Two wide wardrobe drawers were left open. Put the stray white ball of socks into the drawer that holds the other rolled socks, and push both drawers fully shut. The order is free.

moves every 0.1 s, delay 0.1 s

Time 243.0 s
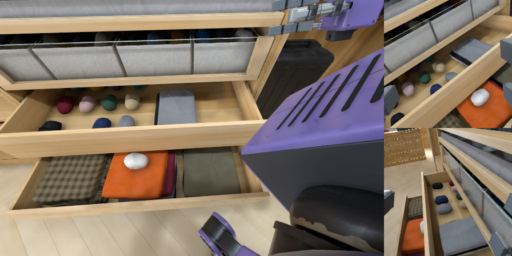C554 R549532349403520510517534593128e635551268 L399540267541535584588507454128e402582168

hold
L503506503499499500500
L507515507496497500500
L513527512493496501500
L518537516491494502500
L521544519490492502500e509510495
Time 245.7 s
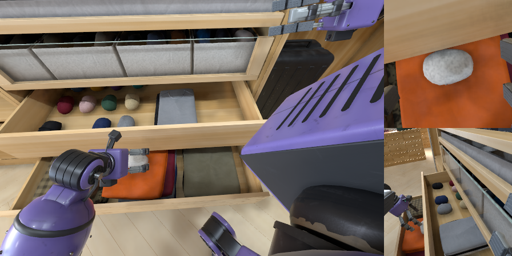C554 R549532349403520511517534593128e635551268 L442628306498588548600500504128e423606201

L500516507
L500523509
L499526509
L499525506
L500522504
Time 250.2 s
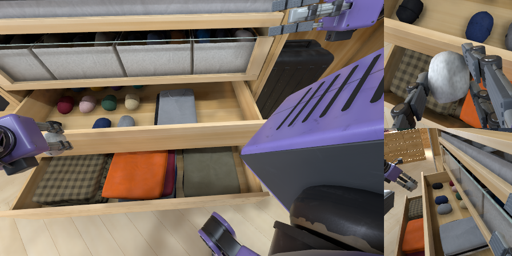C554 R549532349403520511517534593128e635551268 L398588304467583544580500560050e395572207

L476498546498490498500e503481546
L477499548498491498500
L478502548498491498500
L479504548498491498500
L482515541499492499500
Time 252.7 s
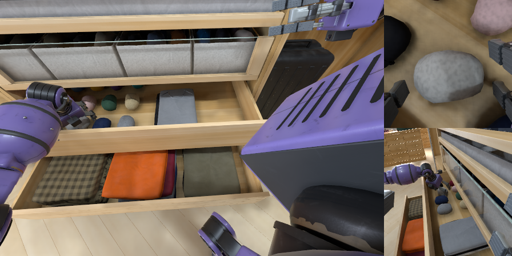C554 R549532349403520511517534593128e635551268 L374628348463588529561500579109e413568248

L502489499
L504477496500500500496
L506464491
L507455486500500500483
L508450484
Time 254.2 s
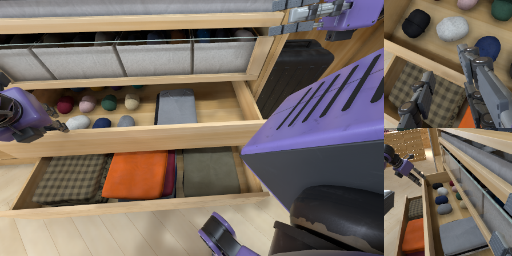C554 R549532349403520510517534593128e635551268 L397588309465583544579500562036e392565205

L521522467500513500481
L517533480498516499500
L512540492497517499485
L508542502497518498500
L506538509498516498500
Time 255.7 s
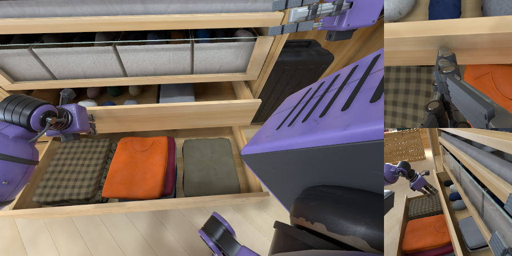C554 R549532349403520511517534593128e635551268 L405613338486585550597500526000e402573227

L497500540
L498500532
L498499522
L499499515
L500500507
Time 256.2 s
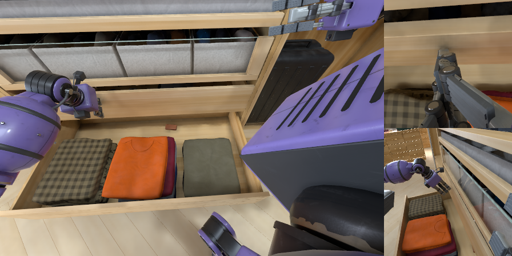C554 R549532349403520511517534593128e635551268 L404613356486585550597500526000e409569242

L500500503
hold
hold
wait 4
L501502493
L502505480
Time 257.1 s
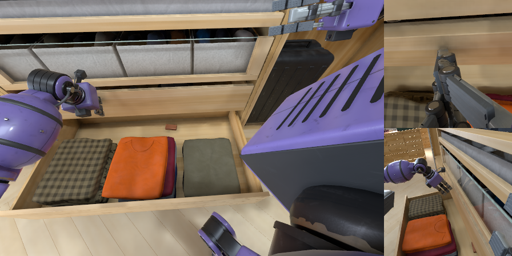C554 R549532349403520511517534593128e635551268 L404613357486585551597500526000e408570241

L503508463
L504509453
L505511448
L506512447
L506512447
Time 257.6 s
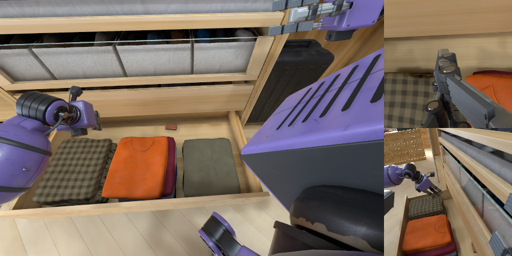C554 R549532349403520510517534593128e635551268 L406618335486584552597501526000e401577218

L506512447
L506512447
L506511446
L506511446e495497449
L506512446e497493449
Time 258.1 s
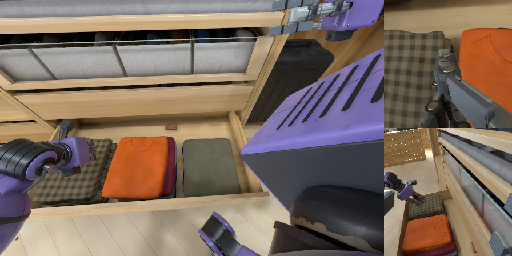C554 R549532349403520510517534593128e635551268 L410623306486584552597501526000e397579190

L506512447e499491448
L506511447
L506511447
L506511447
L506511447
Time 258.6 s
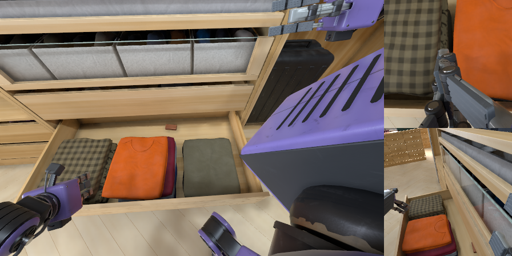C554 R549532349403520510517534593128e635551268 L413630277486585551597501526000e399573161

L506512448e507472453
L505516450e508471458
L505523455e511478464
L504535468e513498477
L502546483e514519490
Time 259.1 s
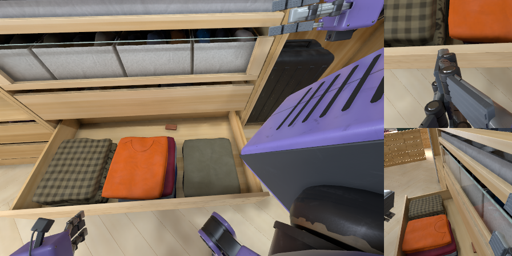C554 R549532349403520510517534593128e635551268 L416639251486585551597500526000e404562141

L500549498e513532501
L499542510e511535510
L499526521e506530518
L499511530e500525525
L497502539
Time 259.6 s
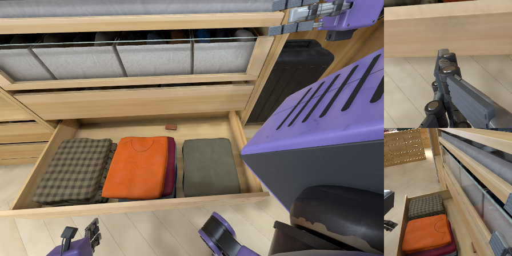C554 R549532349403520511517534593128e635551268 L416660255486585551597500526000e409579147

L497500546
L495499556
L496499557
L496498555e498517548
L497498554e499512549
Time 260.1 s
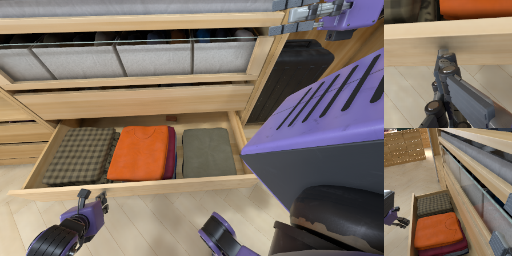C554 R549532349403520511517534593128e635551268 L414660281486585550597500526000e408591171

L496498554e501511548
L496499554e503509548
L497499553
L497499553
L497499553
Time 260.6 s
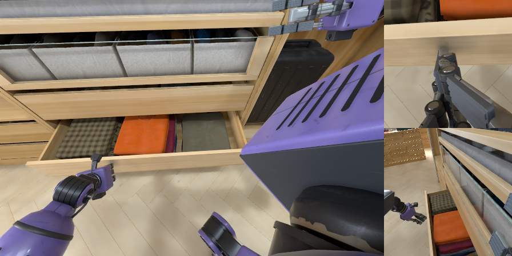C554 R549532349403520511517534593128e635551268 L412660310486585550597500526000e409595199

L497499553
L496499553501500500500
L496499552
L496499552
L497500550
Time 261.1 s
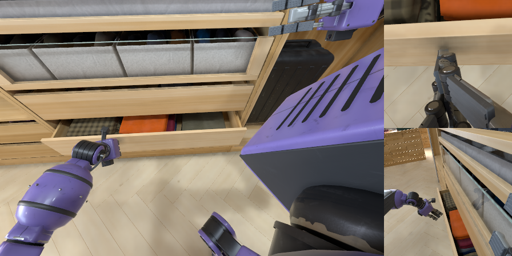C554 R549532349403520511517534593128e635551268 L410660339486585550597500526000e417592227

L498499542
L498500531
L498500521
L498500514
L499500507
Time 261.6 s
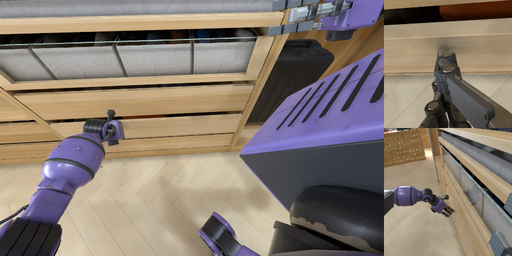C554 R549532349403520511517534593128e635551268 L409660357486585551597500526000e425586245

L499500504
hold
hold
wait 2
L500498496
L502496486500500500537
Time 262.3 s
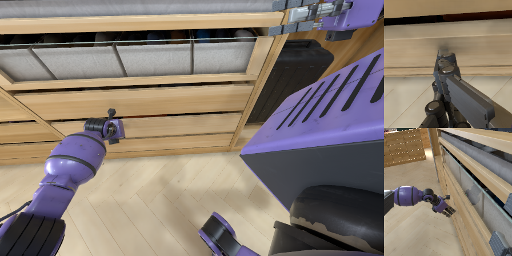C554 R549532349403520511517534593128e635551268 L409659357486585551597500526000e424586244

L505492472
L509487463500500500540
L511482460500500500540
L513481460500500499540
L513481463500500499540
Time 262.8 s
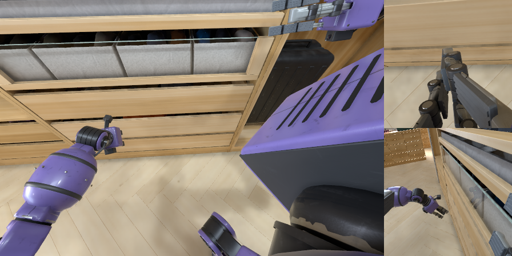C554 R549532349403520510517534593128e635551268 L414651339486585552597500526019e414591223

L512483466499500500540e486499470
L509486473499500500540
L506492482499500499540
L503496491499500499540
L501499496499500500537
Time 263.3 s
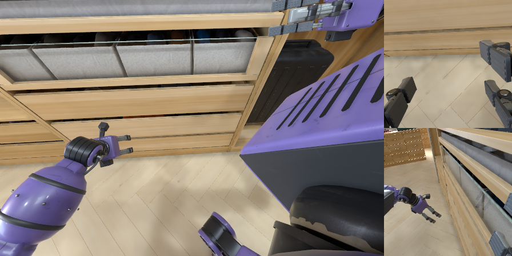C554 R549532349403520510517534593128e635551268 L418645327486585551597500526111e409591213

L501500499500500500500
L500501500
hold
hold
hold
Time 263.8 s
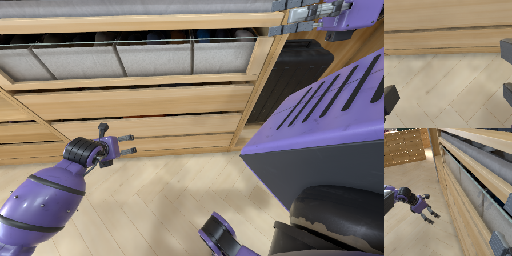C554 R549532349403520511517534593128e635551268 L418645326486585551597500526128e409591212

hold
hold
hold
hold
hold
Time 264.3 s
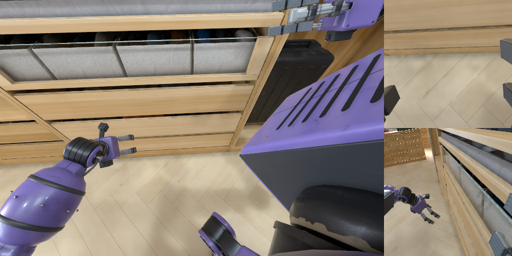C554 R549532349403520511517534593128e635551268 L418645326486585551597500526128e409591212

hold
hold
hold
hold
hold
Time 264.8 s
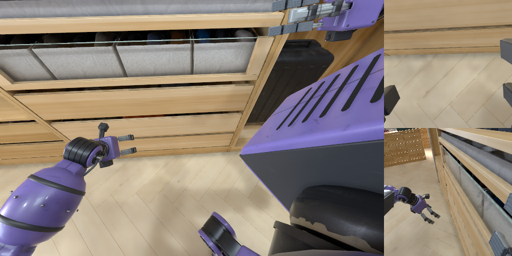C554 R549532349403520511517534593128e635551268 L418645326486585551597500526128e409591212

done
